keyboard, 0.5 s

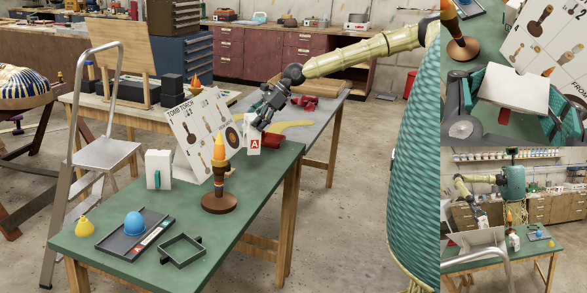R 133 517 1379, -64 76 -13, -18 1 98, 88. Camera 733, 0 41 91, 100 -1 0

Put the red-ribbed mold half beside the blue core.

> a61 r104 s61 e15 j2 x13
